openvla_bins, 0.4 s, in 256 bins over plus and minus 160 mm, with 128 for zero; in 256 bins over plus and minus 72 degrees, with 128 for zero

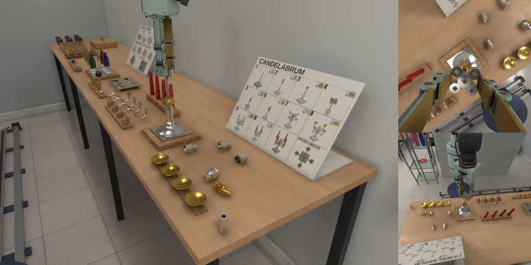R -113 -226 984, 2 89 45, -24 44 -86, 60. Base. Camera 507, -2 -89 -45

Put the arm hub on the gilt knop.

128 133 131 128 128 128 72 128 128 128
